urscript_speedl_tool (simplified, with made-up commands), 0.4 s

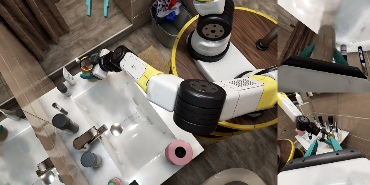R -153 722 540, -7 43 -90, -100 0 8, 51. L -220 898 397, -67 72 20, -29 0 -96, 75. Camera 974, 0 95 30, 100 0 0

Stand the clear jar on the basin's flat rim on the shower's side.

right: speedl(in_tool([0.000, 0.000, 0.001, 0.00, 0.00, 0.00]), a=5)
right: rq_move(137)
left: speedl(in_tool([0.001, 0.000, 0.000, -0.01, 0.00, 0.00]), a=5)
left: rq_move(24)
